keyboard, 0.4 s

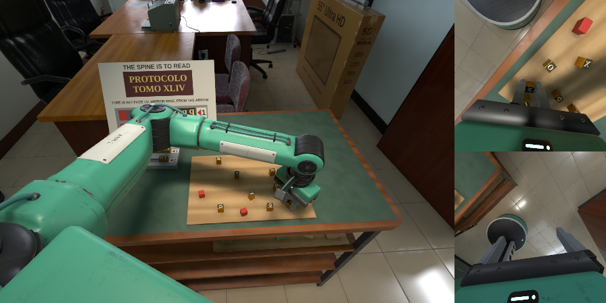R 522 277 60, 0 100 0, 91 0 -42, 110. L 181 570 352, -1 100 0, -60 -1 80, 21. Base. Head 25 45. Camera 601, 0 71 71, 100 0 0

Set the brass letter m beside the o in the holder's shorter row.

L> x10
